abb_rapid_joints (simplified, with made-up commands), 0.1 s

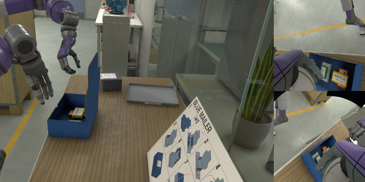R joints 81 53 -39 99 93 -95 -72, 495 -237 238, 31 -13 -94, -25 94 -22, 35, tips 15 22 124, 21 72 126, 4 71 125, -13 72 122. L joints 130 40 -111 98 115 -55 -84, 525 96 224, 49 5 -87, 50 80 33, 35, tips 15 -22 124, 21 -72 125, 4 -72 125, -12 -73 122. Torso joints 454. Base. Camera 778 -978 636, 3 90 -42, 100 0 8
T_ROB_R: MoveAbsJ [81.4,53.0,-39.5,99.3,93.0,-94.6,-72.2], v10, fine, tool0;
T_ROB_R: g_MoveTo 35.0;
T_ROB_R: Set_thumb [15.3,21.5,124.1];
T_ROB_R: Set_index [20.9,71.6,125.5];
T_ROB_R: Set_middle [4.1,71.4,125.2];
T_ROB_R: Set_ring [-12.5,72.3,121.5];
T_ROB_L: MoveAbsJ [130.4,40.5,-110.8,98.4,114.5,-54.9,-83.6], v10, fine, tool0;
T_ROB_L: g_MoveTo 34.7;
T_ROB_L: Set_thumb [15.2,-22.0,124.5];
T_ROB_L: Set_index [20.7,-71.8,125.3];
T_ROB_L: Set_middle [4.0,-71.7,125.2];
T_ROB_L: Set_ring [-12.4,-72.8,122.0];
Set_torso [453.5];
Set_base [0.0,0.0,0.0];

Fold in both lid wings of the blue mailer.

T_ROB_R: MoveAbsJ [89.5,43.6,-44.5,89.7,89.9,-102.5,-89.3], v400, fine, tool0;
T_ROB_R: g_MoveTo 35.3;
T_ROB_R: Set_thumb [15.4,21.3,124.2];
T_ROB_R: Set_index [20.9,71.6,125.8];
T_ROB_R: Set_middle [4.1,70.8,124.8];
T_ROB_R: Set_ring [-12.6,72.8,121.6];
T_ROB_L: MoveAbsJ [129.3,38.6,-106.9,83.4,119.5,-73.1,-108.6], v600, fine, tool0;
T_ROB_L: g_MoveTo 34.4;
T_ROB_L: Set_thumb [15.2,-22.3,124.1];
T_ROB_L: Set_index [20.7,-71.0,125.3];
T_ROB_L: Set_middle [3.9,-72.3,125.3];
Set_base [0.0,0.2,0.0];
